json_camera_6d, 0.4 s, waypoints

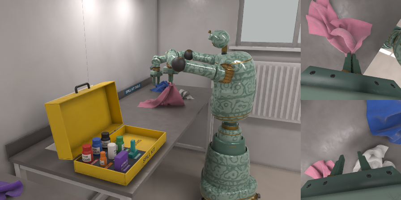R 53 -144 2337, 0 96 29, 72 -20 67, 41. L 153 -128 1955, 1 95 30, 96 7 -25, 3. Base. Camera 667, -1 -96 -30
{"right": {"position": [0.053, -0.144, 2.337], "rotation": [-0.697, -0.208, 0.686, 0.717, -0.201, 0.668], "gripper": 0.041}, "left": {"position": [0.153, -0.128, 1.955], "rotation": [0.263, -0.291, 0.920, 0.965, 0.074, -0.253], "gripper": 0.003}, "base": [0.000, 0.000, 0.000]}

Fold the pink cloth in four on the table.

{"right": {"position": [0.053, -0.144, 2.337], "rotation": [-0.697, -0.208, 0.686, 0.717, -0.201, 0.668], "gripper": 0.041}, "left": {"position": [0.153, -0.129, 1.955], "rotation": [0.262, -0.291, 0.920, 0.965, 0.071, -0.253], "gripper": 0.001}, "base": [0.000, 0.000, 0.000]}
